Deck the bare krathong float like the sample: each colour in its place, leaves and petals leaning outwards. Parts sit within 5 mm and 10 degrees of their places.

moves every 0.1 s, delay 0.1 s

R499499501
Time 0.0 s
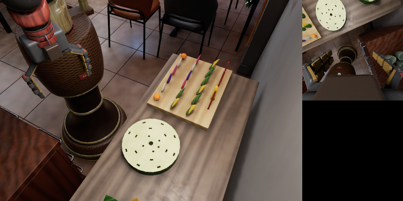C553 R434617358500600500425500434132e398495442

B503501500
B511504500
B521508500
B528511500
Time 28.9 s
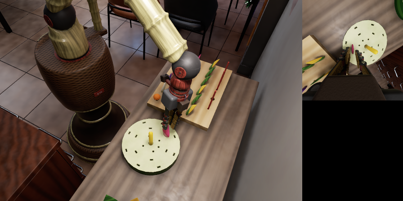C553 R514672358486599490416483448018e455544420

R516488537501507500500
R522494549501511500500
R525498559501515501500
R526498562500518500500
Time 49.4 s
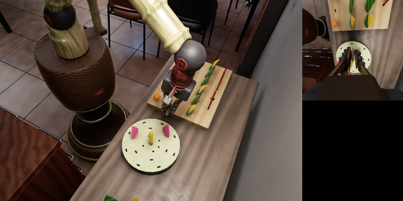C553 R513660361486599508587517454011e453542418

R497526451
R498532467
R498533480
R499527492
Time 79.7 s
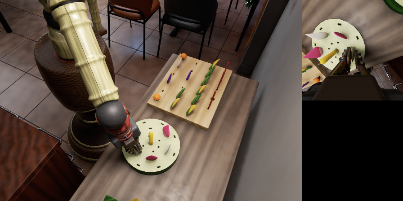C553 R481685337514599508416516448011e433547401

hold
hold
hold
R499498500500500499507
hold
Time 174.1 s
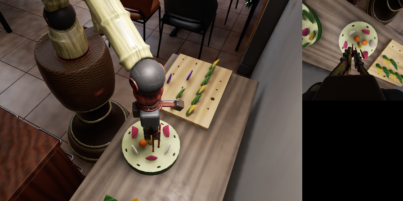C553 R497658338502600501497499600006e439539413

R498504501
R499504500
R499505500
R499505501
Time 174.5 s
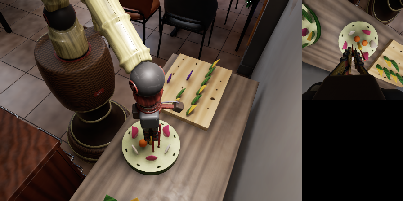C553 R497660338502600501497499600006e439540412

R499505501
R499505501
R499504501
hold
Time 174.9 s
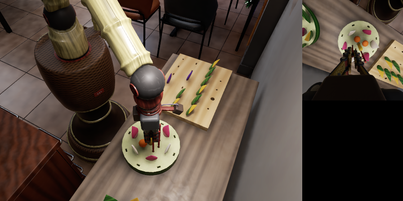C553 R497662338502600501497499600006e440541411

hold
hold
hold
hold
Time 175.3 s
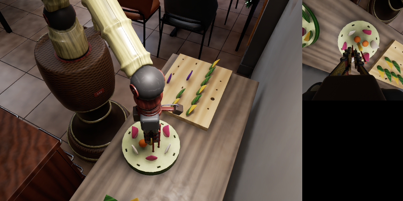C553 R497663338502600501497499600006e440541411

hold
hold
hold
hold
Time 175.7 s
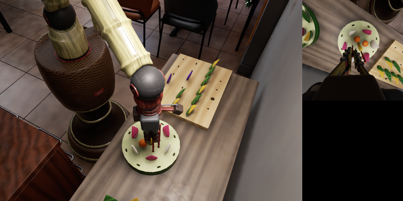C553 R497663338502600501497499600006e440541411

R498498500500500500511
hold
hold
hold
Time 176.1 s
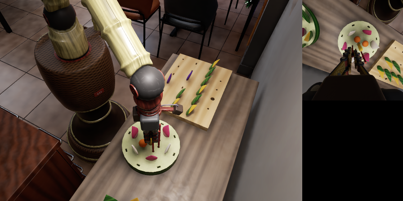C553 R497663338502600501497499600006e440541411

hold
hold
hold
hold
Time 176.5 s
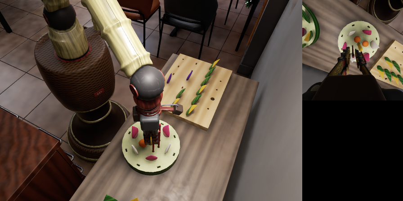C553 R497663338502600501497499600017e440541411

R499496500
R499490500
R500483501500499500500
R501476503500498500500
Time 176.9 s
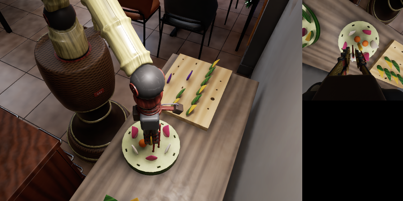C553 R497661338502600501497499600017e440541411

R508477510501496500506
R518482518502494500500
R531491529504489501500
R541496538505482502500
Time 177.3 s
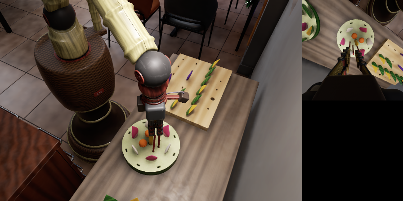C553 R502653343502600503490497599017e440538415

R548498544506476502500
R550499547508472503500
R550497547508470503500
R549499547509469504500
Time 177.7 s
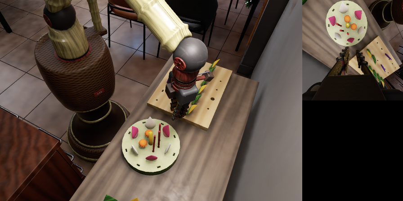C553 R521653360495599511458488590023e450541417

R549498547508469505500
R549500547507470506500
R546505546506473505500
R539514544505478505500
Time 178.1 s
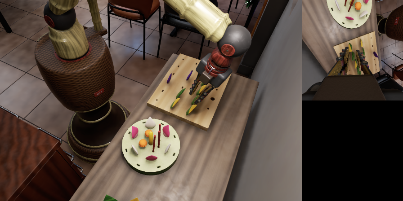C553 R542653379481597516427475563023e467551421

R527523537503484503500
R514529527502490502500
R502527517501495501500
R496522508
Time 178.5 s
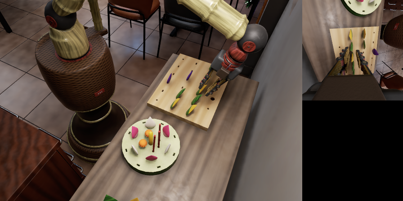C553 R552663392472595515417469546023e480561426

R496514503500499499500
R496508502
R498503501500500499500
hold
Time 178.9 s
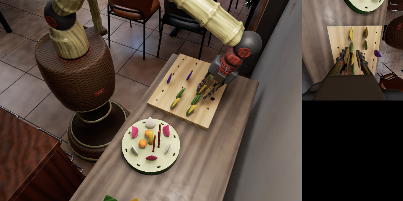C553 R551669394472595515416469545023e481563426

R498498500
hold
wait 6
R497503501
R495509502
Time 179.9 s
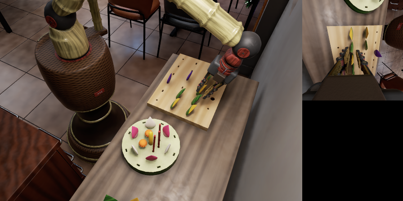C553 R551669394473595515416469545023e481563426

R492519503
R491525504
R490529505
R490528505
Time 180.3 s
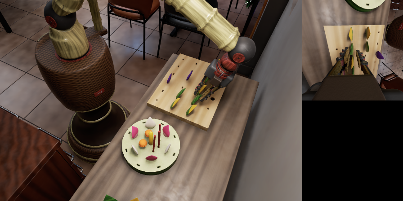C553 R549676395473595515416469545023e481564426

R492522504499500500500
R493516503
R496508502
R496504501500500500487
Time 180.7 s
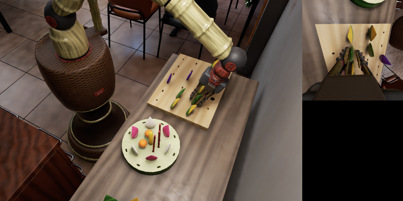C553 R546686397472595514416469545023e482567426

R498500500
hold
hold
hold
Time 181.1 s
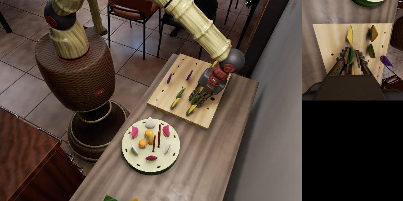C553 R546688397472595514416469545020e482567426

hold
hold
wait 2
R498495500
R498491500
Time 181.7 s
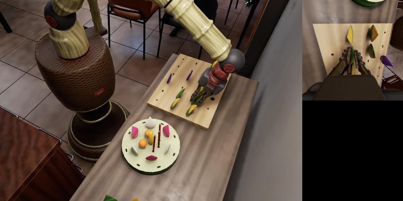C553 R546688397472595514416469545011e482567426

R498487500
R499485500
R501479499
R504472498
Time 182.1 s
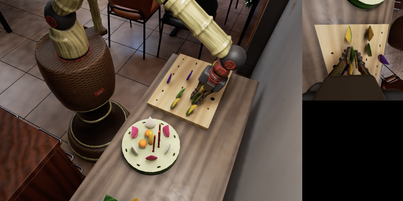C553 R545684397472595514416469545011e481565427

R507462495500499500500
R507458492500498500500
R500461483500494500500
R490470474500490499500
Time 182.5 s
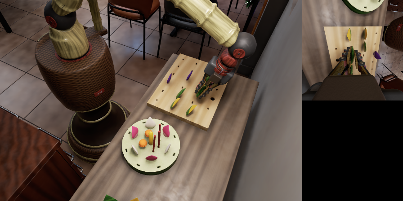C553 R549669394472595513415469544011e480561427

R476482462500482499500
R466490452500475500500
R460497447500468500500
R460502445500466499500
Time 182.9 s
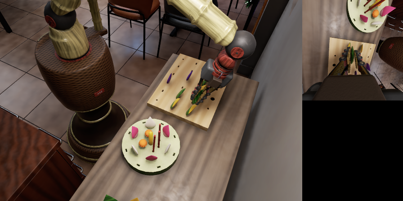C553 R539663378470595506407470519011e475557424

R461510449500467499500
R465518455499472500500
R475526467499480500500
R484530479499488500500
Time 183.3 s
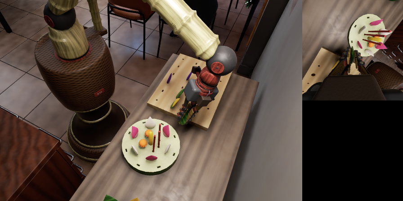C553 R525668359471596494407471479011e468554418

R492526490
R496520497
R498511500
R498506500
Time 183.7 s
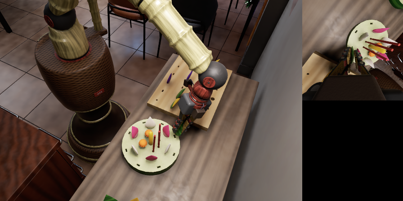C553 R522678355472596492408471473011e468558415

hold
hold
hold
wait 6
R499499501500499501500
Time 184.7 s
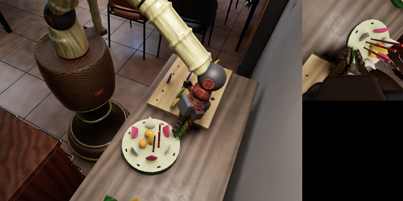C553 R522680354472596492408471473011e468559414

R499500501
R499502501
R499503500
R498504500
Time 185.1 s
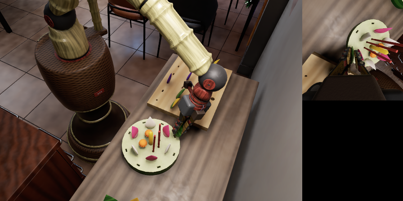C553 R523680355471595491409470472011e469559414

R498505500
R498505501
R499505501
R499504500
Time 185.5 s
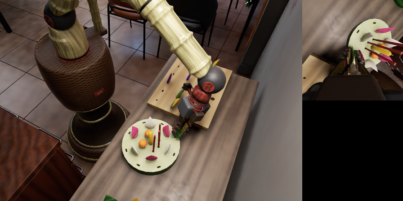C553 R522683355471595491409470472011e469560414

R499505500
R498504500
R498504500
R499502500
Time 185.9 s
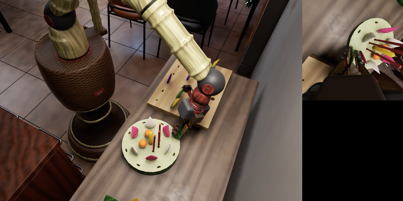C553 R522685355471595491409470472011e470562414

hold
R499498500
hold
hold
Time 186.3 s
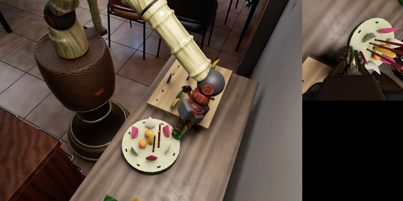C553 R522686355471595491409470472011e470562413

hold
hold
hold
R498498501500500500507
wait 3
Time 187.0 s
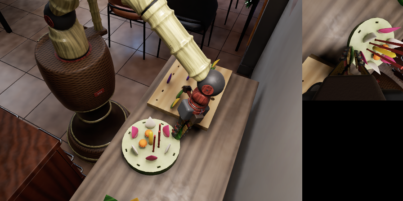C553 R522686355471595491409470472011e470562413

hold
hold
R499498500
R500495501
R502489501
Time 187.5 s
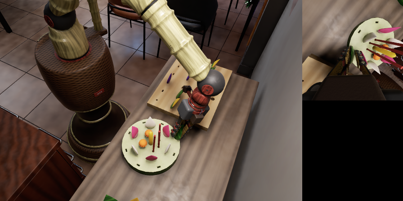C553 R522686355471595491409470472018e470562413

R504481502
R506474502
R507468503
R509465503
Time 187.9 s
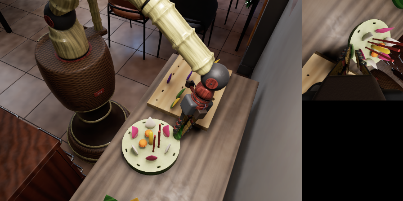C553 R525679355471595491409470472018e470560415

R509467506500501500500
R511472510500502500505
R515480521500507500500
R521487533500512500500
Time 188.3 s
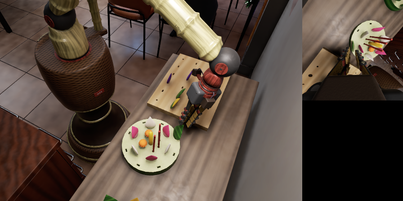C553 R529667358471595492408470474018e469556418

R527494545500519501500
R531497553500524500500
R532499557501528500500
R532498557501530500500
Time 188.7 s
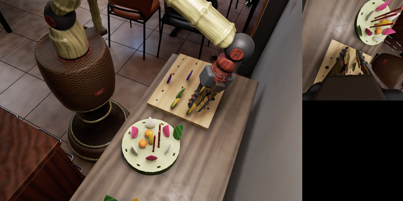C553 R541665377469595499405469500023e475558423

R531498555501529500500
R530498553501527500500
R525501546501521499500
R519503537501514499500
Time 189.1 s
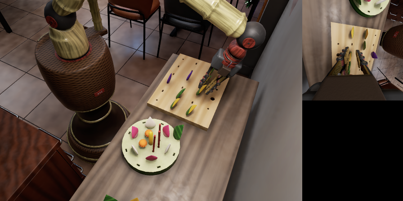C553 R554665398471595511412469536023e482561429

R510506524501508499500
R503508514501504500500
R498508506
R497505502
